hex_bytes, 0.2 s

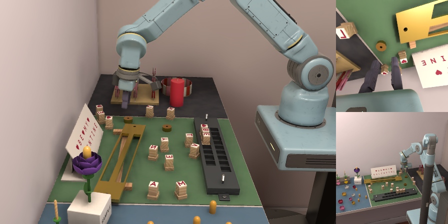R -113 466 1081, -11 99 2, -13 0 -99, 28. Camera 540, 2 41 91, 100 -4 0

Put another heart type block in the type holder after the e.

60970984D7997BA4FF9C1
